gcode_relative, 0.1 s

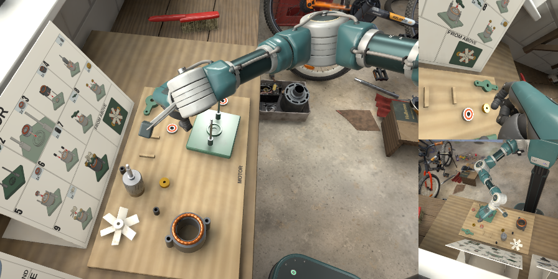R 603 -140 108, -11 -19 -98, 89 -46 -1, 28, tips 16 17 107, 16 77 108, 6 44 74, -10 40 67, -22 39 59. Camera 365 280 721, 19 -53 -83, -93 -37 3

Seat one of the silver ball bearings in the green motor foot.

G91 G1 X3.3 Y-3.5 Z-9.8 A0.3 B0.4 C-0.8 S26.0
M100 (index) 1.2 -1.9 0.2
M100 (ring) 0.2 -0.1 -1.5
